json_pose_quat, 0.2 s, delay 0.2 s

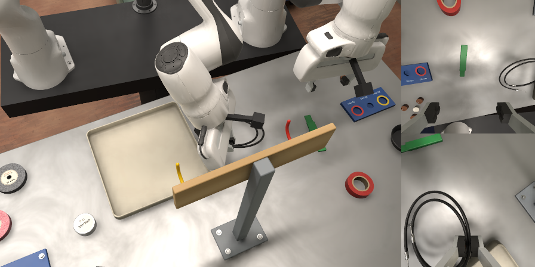R 530 93 897, 27 40 -88, 90 -43 7, 7. L 483 337 990, 13 -11 -99, 5 -99 12, 80. Camera 929 -96 1673, -49 14 -86, 25 97 2
{"right": {"position": [0.530, 0.093, 0.897], "rotation": [0.099, -0.816, -0.523, -0.226], "gripper": 0.007}, "left": {"position": [0.483, 0.337, 0.990], "rotation": [0.058, 0.996, 0.027, 0.062], "gripper": 0.080}}

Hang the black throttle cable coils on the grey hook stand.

{"right": {"position": [0.519, 0.073, 0.976], "rotation": [0.060, -0.761, -0.569, -0.307], "gripper": 0.000}, "left": {"position": [0.483, 0.338, 0.990]}}
